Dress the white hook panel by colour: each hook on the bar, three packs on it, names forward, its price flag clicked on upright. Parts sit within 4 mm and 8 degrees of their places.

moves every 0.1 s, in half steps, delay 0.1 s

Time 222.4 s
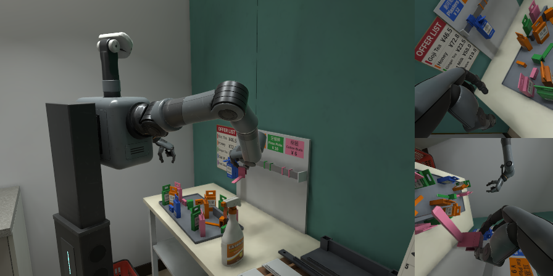C511 R540586560535577554427486567014t516526623i525568625m506545564r486543556e512509450 L435607661499598519400501493028t517484624i526424625m506456575r487460566e329557616

R612456474499542497500
R612456474500542500500
R609460480500540500500
R600468486500534500500
R589482500500524500500
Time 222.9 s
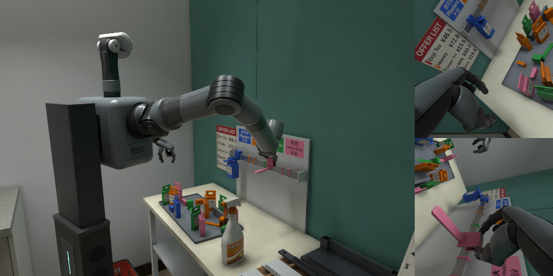C511 R570576553552577538456486589014t516526623i525568625m506545564r486543556e511507450 L435607661499598519400501493028t517484624i526424625m506456575r487460566e329557616

R573494514500514500500
R552504518
R531508514
R514502508
hold
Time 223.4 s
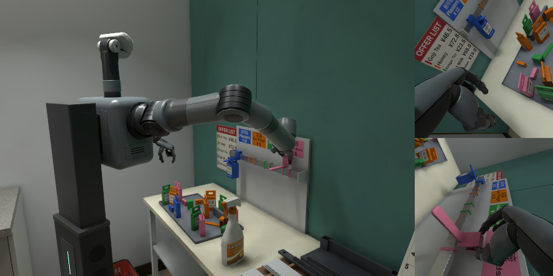C511 R583576557553577534461486591014t516526623i525568625m506545564r486543556e516513455 L435607661499598519400501493028t517484624i526424625m506456575r487460566e329557616

R498498499499502497500
R498500499
R500500500500500500500
hold
hold
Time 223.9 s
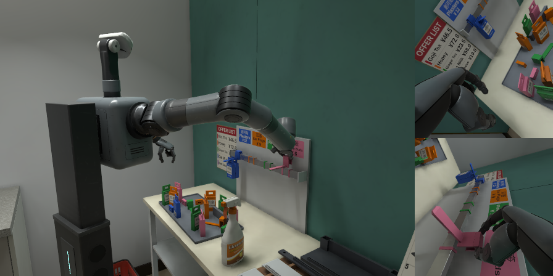C511 R583576557554577534462487591014t516526623i525568625m506545564r486543556e516512455 L435607661499598519400501493028t517484624i526424625m506456575r487460566e329557616

R498502499
R498504499
R498510499501502503500e501496503
R498514499
R500518500
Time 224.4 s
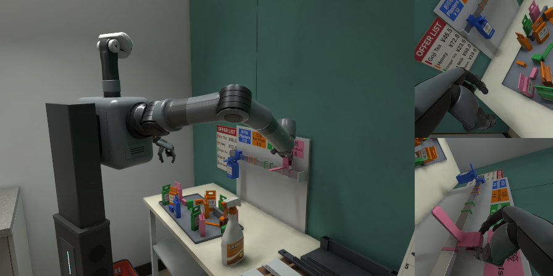C511 R583578556554577534462486592014t516526623i525568625m506545564r486543556e516512456 L435607661499598519400501493028t517484624i526424625m506456575r487460566e329557616

R498526499
R500526500
R500524500
R500524500
R498524499
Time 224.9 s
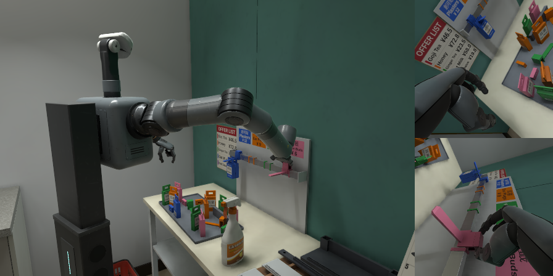C511 R583585556554577534462486592014t516526623i525568625m506545564r486543556e517515456 L435607661499598519400501493028t517484624i526424625m506456575r487460566e329557616

R500516500
R500510500
hold
hold
hold
R500502500499500502500t503509498i499490497
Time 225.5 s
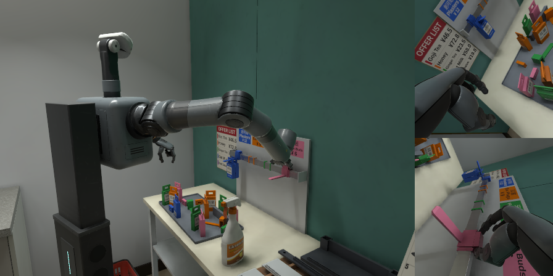C511 R583587556554577534463486592014t516526623i525568625m506545564r486543556e518516457 L434607661499598519400501493028t517484624i526424625m506456575r487460566e329557616

Rt501503499i500497499
Rt500499500i500501500
hold
Rt500499500i500502500
Rt500498500i500503500
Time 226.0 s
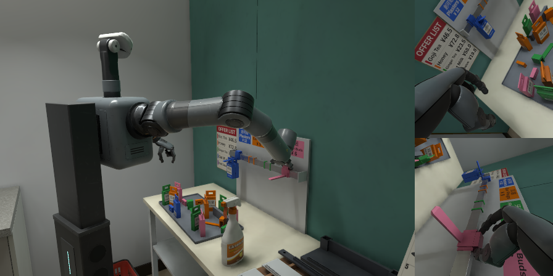C511 R583587556553578534463486592017t516523624i526569625m506545564r486543556e518516457 L435607661499598519400501493028t517484624i526424625m506456575r487460566e329557616

R497500501t500494500i501507500m500500502r500499502
R490486496t500493500i500507500m500499505r500499505
R479472492t500497500i500501500m500500506r500498506
R458472496498500503500t500494500i500504500m500500506r500499506
R434482504496500510500t501490500i501509500m500500506r500499505
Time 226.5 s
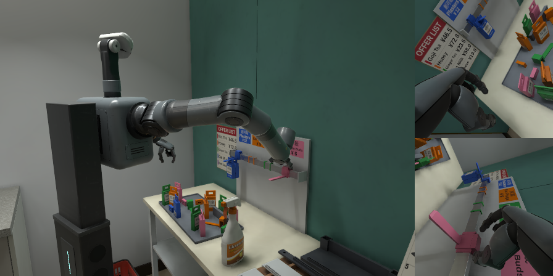C511 R579584555553578533463486592026t516517623i526575625m506544569r487541562e515512454 L435607661499598519400501493028t517484624i526424625m506456575r487460566e329557616

R413504520491500518500t501489500i501511500
R398528533486500522500r500500502
R391540541485502524500t500497500m500500501
R388542542486502527500m500500501r500500501
R388540542486500527500
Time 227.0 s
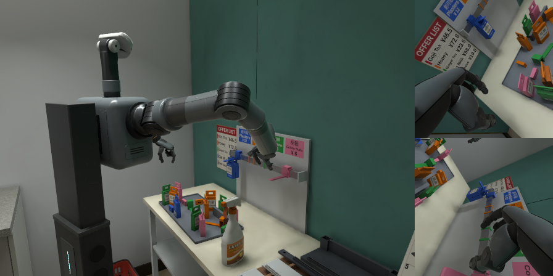C511 R553589562539589524466489593042t517506624i527586625m506544574r487540566e516511456 L435607661499598519400501493028t517484624i526424625m506456575r487460566e329557616

R386540541485500528500
R386542541485502528500
R388542542486502527500
R388540542486502527500
R386540541486502527500
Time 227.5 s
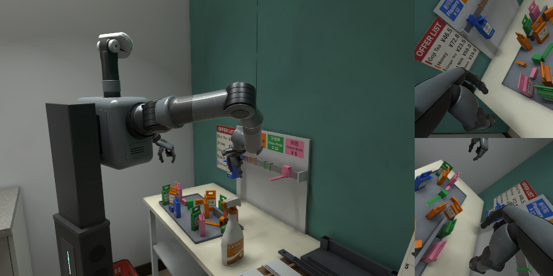C511 R522601572516598511469494595043t517506624i527586625m506544575r487540567e523511472 L435607661499598519400501493028t517484624i526424625m506456575r487460566e329557616

R388542542486502527500
R388542542486502527500e517502599
R388542542488500528500e509510604
R388542542488500528500e503520603
R389542540487502525500e497532597
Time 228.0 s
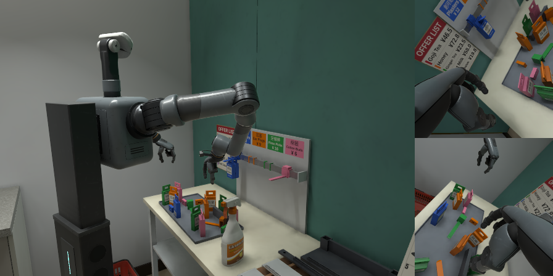C511 R491612583491600498471499596043t517506624i527587625m506544575r487540567e527512499 L435607661499598519400501493028t517484624i526424625m506456575r487460566e329556616

R387542539487502525500
R389544540489502526500
R397544538490502524500
R426550525494502517500
R461554514496500510500
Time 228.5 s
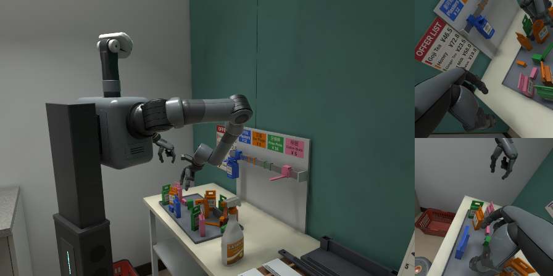C511 R461624593470594487472505596043t517506624i527587625m506544575r487540567e523527520 L435607661499598519400501493028t517484624i526424625m506456575r487460566e329557616

R488538504500500504500
hold
hold
hold
R500506500
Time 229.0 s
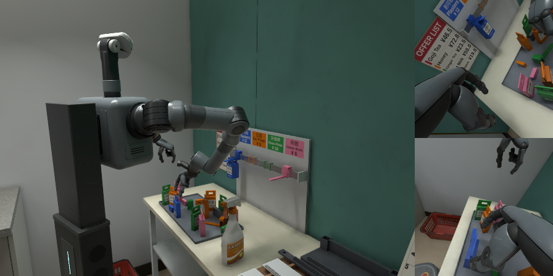C511 R459631594467593486472504596043t517506624i527587625m506544575r487540567e522533521 L435607661499598519400501493028t517484624i526424625m506456575r487460566e329557616

R500514500
R500526500
R500534500
R501540498
R500538500t500501500i500496500
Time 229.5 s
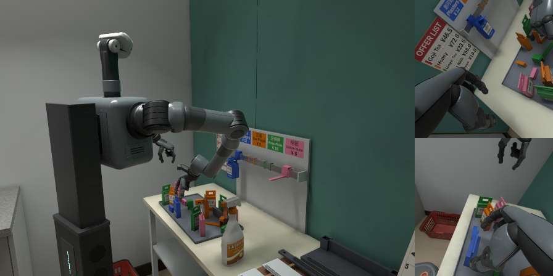C511 R458637594467593486472504596043t517506624i527587625m506544575r487540567e521540520 L435607661499598519400501493028t517484624i526424625m506456575r487460566e329557616

R500530500500502500500t500507500i499491500
R500518500t500511500i499487500
Rt500510500i499489500
R500502500t500498500i500500501
Rt500501500i500497500m500500499r500500499
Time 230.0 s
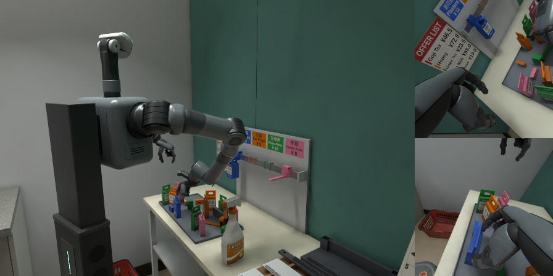C511 R458642594466593486473504596033t517511624i526578625m506544575r487540567e520544520 L435607661499598519400501493028t517484624i526424625m506456575r487460566e329557616

Rt500505500i499493499m500500497r500500497
Rt500509499i499490498
Rt501509499m500500497r500500497
R500498500t501512499i499489498m500500497r500500497
R500484500m500500497r500500497
R500464500m500500497r500500497
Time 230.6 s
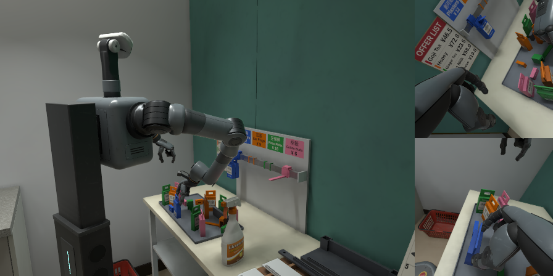C511 R458642594467593486473505596031t516513623i526575625m506544570r487540562e520542520 L435607661499598519400501493028t517484624i526424625m506456575r487460566e329557616

R502440501500496500500m500500497r500500497
R503426502500490500500
R510428506500478500500t502511499m500500497r500501498
R515440509500464500500e507500481
R523460512499448502500e499524495
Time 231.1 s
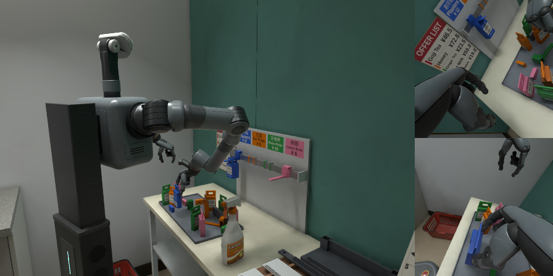C511 R460626595469593483461504592031t516513624i526575625m506544566r487541558e523533518 L434607661499598519400501493028t517484624i526424625m506456575r487460566e329556616

R530474516497438501500t503511499m500501498r500501499
R531480519499430502500
R530484520500428500500
R529484518500426500500
R528482515500426500500
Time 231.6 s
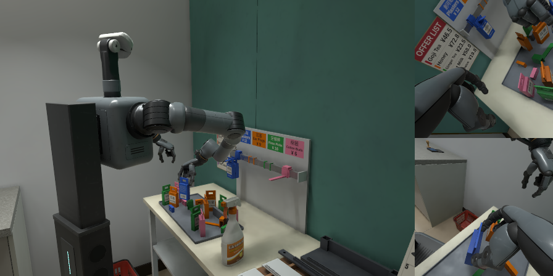C511 R468619599484593468415504553031t517513624i526575625m506545563r487542557e516538530 L435607661499598519400501493028t517484624i526424625m506456575r487460566e329557616

R528484515498428499500
R528484515499428497500
R531484514499426497500
R531484514498426499500
R529484513498426499500
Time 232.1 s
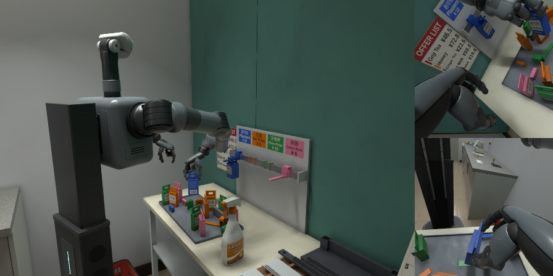C511 R478614603507593465401503488031t517513624i526575625m506545563r487542557e500539549 L435607661499598519400501493028t517484624i526424625m506456575r487460566e329557616

R529484513499426497500
R530484512499426497500
R530484512499426497500
R533484511499426497500
R533484511502426497500
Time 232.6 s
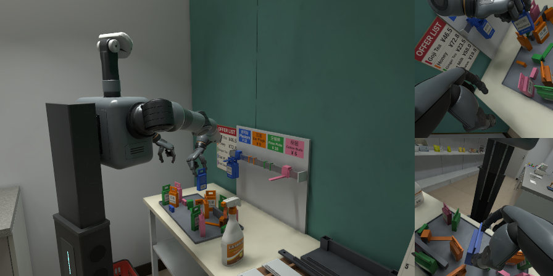C511 R486610607527593477430502429031t517513624i526575625m506545563r487542557e483539559 L435607661499598519400501493028t517484624i526424625m506456575r487460566e329557616

R535484512501426498500
R536484510499426497500
R534484509499428497500
R533484511500428500500
R535484512500430500500
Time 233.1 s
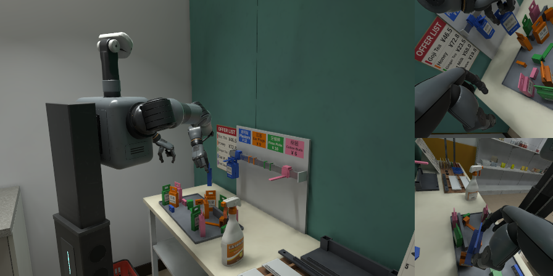C511 R496606611536593499491503400031t517513624i526575625m506545563r487542557e485525560 L435607661499598519400501493028t517484624i526424625m506456575r487460566e329557616

R538484511500434500500
R543488517500450500500
R546492521500468500500
R540496522500484500500
R532498520
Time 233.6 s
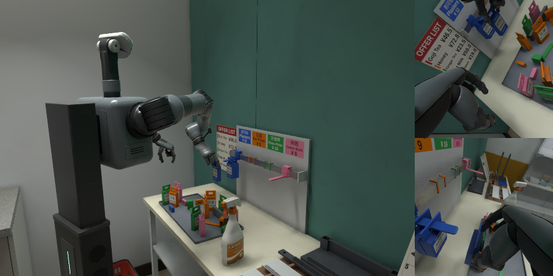C511 R506603616532593515537503407031t517513624i526575625m506545563r487542557e489518558 L435607661499598519400501493028t517484624i526424625m506456575r487460566e329557616

R517500510
hold
hold
R501500498
hold
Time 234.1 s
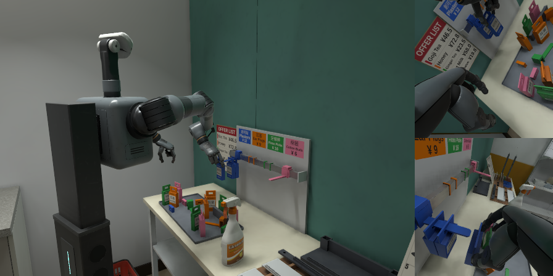C511 R510603618532593516538503407031t517513624i526575625m506545563r487542557e489519558 L435607661499598519400501493028t517484624i526424625m506456575r487460566e329557616

R502500501
R503500502
R510502504
R517502506503500499500
R526500511
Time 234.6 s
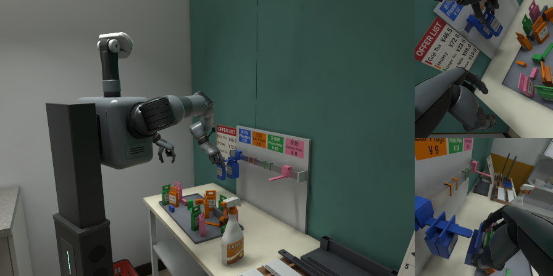C511 R511603619532593516537503407031t517513624i526575625m506545563r487542557e489520558 L435607661499598519400501493028t517484624i526424625m506456575r487460566e329557616

R536498517
R533500518
R520504513
R507504507
hold
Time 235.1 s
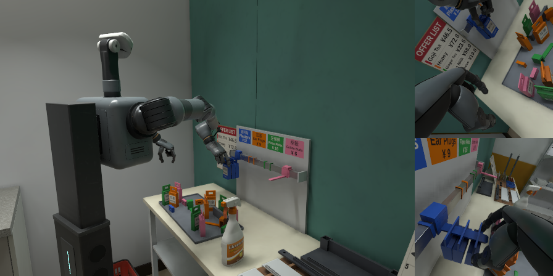C511 R518604623532593517537504407031t517513624i526575625m506545563r487542557e487525559 L435607661499598519400501493028t517484624i526424625m506456575r487460566e329557616

hold
hold
hold
Rt500506500i499494500
Rt499500500i500499500
Rt500499500i500501500
